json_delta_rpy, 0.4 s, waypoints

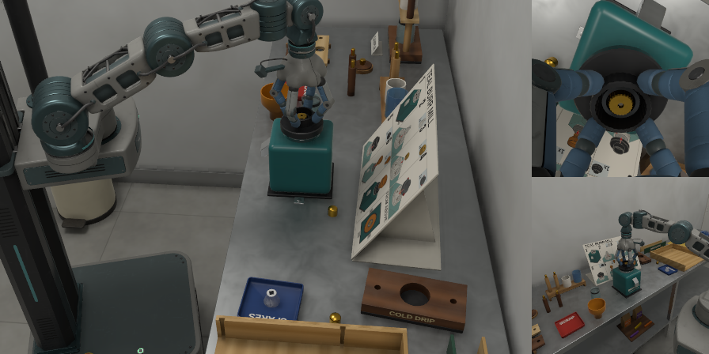R 564 -123 204, 0 0 -100, 57 82 0, 50, tips 0 -34 156, 35 0 157, 0 35 157, -35 0 157. Base. Camera 288 -1358 1057, 11 76 -64, 98 -17 -3

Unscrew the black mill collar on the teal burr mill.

{"arm": {"position": {"x": 0.4, "y": 0.4, "z": 2.2}, "rotation": {"roll": 0.0, "pitch": 0.0, "yaw": 49.2}, "grip": 0.22, "thumb": {"thumb_x": 0.0, "thumb_y": 22.2, "thumb_z": -9.2}, "index": {"index_x": -34.6, "index_y": 0.0, "index_z": -17.6}, "middle": {"middle_x": 0.0, "middle_y": -34.6, "middle_z": -17.6}, "ring": {"ring_x": 34.5, "ring_y": 0.0, "ring_z": -17.6}}, "base": {"forward": -0.1, "left": 0.0, "turn_left": 0.0}}
